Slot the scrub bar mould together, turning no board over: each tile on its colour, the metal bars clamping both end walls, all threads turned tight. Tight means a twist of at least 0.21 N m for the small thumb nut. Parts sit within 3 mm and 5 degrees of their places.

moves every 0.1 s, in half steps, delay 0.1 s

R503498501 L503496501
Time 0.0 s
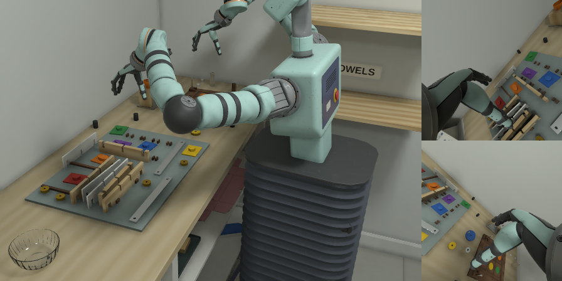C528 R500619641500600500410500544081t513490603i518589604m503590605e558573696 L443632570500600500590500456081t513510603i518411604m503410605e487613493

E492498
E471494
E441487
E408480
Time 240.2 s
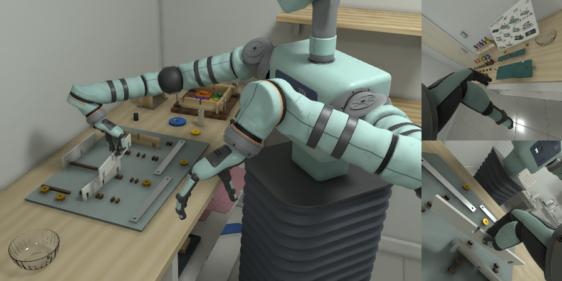C528 R432678567499600499593500464001t512530604i517542605m504545605e474630601 L504614416500600499591501542081t513510603i518411604m503410605e594590402

B490490500
hold
Rt504514495i500495497m500498499
hold
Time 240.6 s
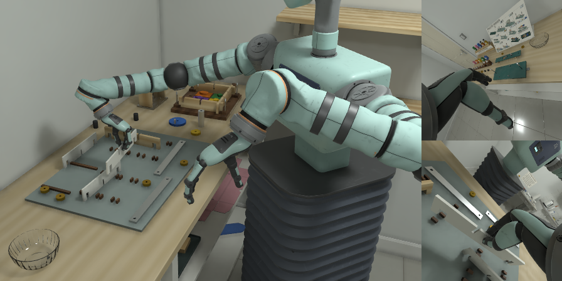C528 R432678567500600500594500465001t512530604i517542605m504545605e475630603 L504616416500600501591500542081t513510603i518411604m503410605e595591406

R504496511500500500500
hold
hold
hold
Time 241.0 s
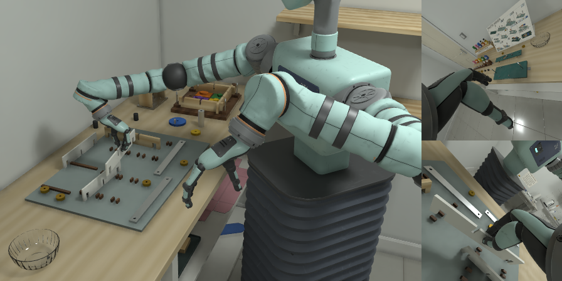C528 R433678569500600500593500465001t512530604i518542605m504545605e475630604 L505614418500600500591500542081t513510603i518411604m503410605e595590406

hold
hold
R505476504500502500500
R509456515500506500500e499472530
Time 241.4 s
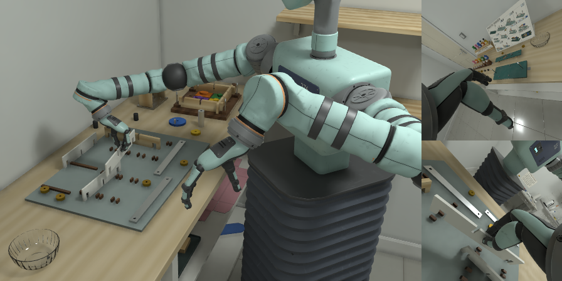C528 R433676568500600500593500464001t512530604i518542605m504545605e475629604 L504615416500600500591500542081t513510603i518411604m503410605e595590406

R519454534500518500500e507472558
R525462551500530500500
R529474560500536500500
R530486561498536499500
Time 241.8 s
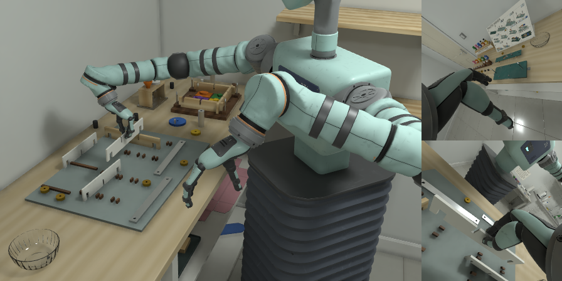C528 R437668578499600501584501446001t512530604i518542605m504545605e480624621 L505615417500600500591500542081t513510603i518411604m503410605e595590406

R529494560498536499500e547508572
R529496560500536500500
R530498561500536500500
R530498561498536499500
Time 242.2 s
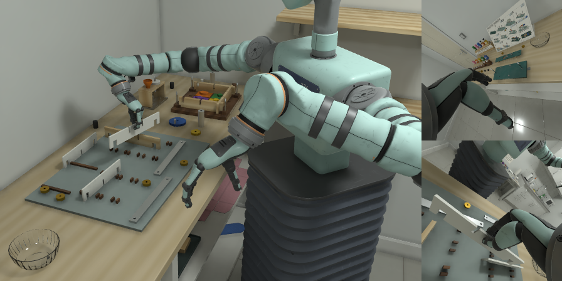C528 R443668592499600501566501425001t512530604i518542605m504545605e491625637 L504615417500600500591500542081t513510603i518411604m503410605e595590406

R530496561498538499500
R529496560500538500500
R530498558500536500500
R532498559501536498500
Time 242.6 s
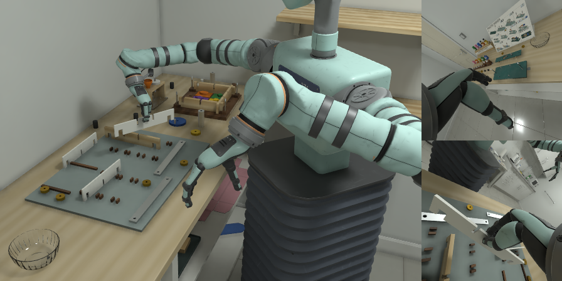C528 R449668603499600500545500411001t513530604i518542605m504545605e501621648 L505615417500600500591500542081t513510603i518411604m503410605e595590406

R530498561501536498500
R530498561500536500500
R532498559500536500500
R532498559498536499500e564490529
